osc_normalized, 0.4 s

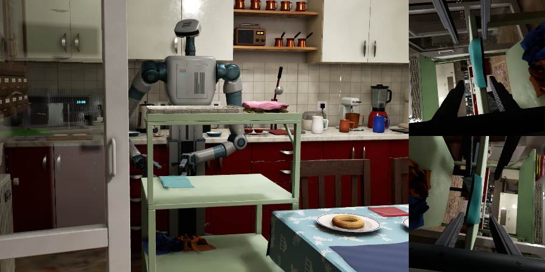R 371 -225 808, 93 36 -10, 11 0 99, 60. L 372 -103 808, 94 -32 -10, -11 0 -99, 60. Base. Camera 2793 -467 1301, -97 20 -12, 20 98 1

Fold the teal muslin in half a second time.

[0.022, 0.003, -0.024, -0.005, -0.027, 0.000, 0.19, 0.028, 0.002, -0.023, -0.005, -0.027, 0.014, 0.19, 0.000, 0.000, 0.000]
